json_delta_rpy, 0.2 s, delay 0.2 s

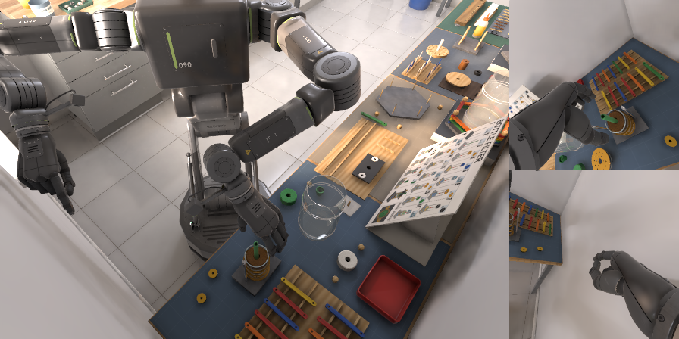R 439 -303 312, 17 4 -98, 96 21 18, 0, tips 32 78 95, 29 110 122, 6 40 64, -10 37 59, -22 37 54. L 549 117 207, 0 1 -100, -71 -70 0, 78, tips 15 0 125, 21 -93 125, 4 -93 126, -13 -93 122, -28 -94 107. Base. Camera 865 92 893, -61 4 -79, 9 100 -2

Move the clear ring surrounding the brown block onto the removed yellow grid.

{"left": {"position": {"x": 0.2, "y": -1.1, "z": -20.6}, "rotation": {"roll": 0.0, "pitch": 0.0, "yaw": 0.3}}}
